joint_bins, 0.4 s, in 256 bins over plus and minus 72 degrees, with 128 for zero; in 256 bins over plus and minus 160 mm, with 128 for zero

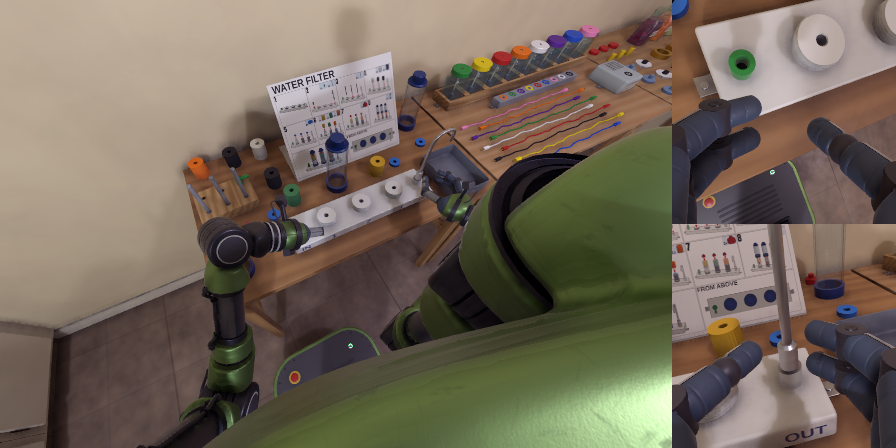R joints 75 -8 118 90 -105 27, 396 -503 122, 97 -18 -15, -19 -98 -4, 28, tips 0 -23 146, 12 22 147, -12 22 147. L joints -33 3 135 46 -95 112, 396 -95 130, 36 -37 -85, -43 -88 20, 30, tips 0 24 145, 12 -23 147, -12 -23 147. Torso joints 526. Base. Camera 91 -31 695, 45 -23 -86, -45 -89 0

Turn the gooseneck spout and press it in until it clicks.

117 133 120 124 138 125 58 128 128 128 128 128 128 128 128 128 128 128 128 128 128 128 60 128 128 128 128 128 128 128 128 128 128 128 128 128
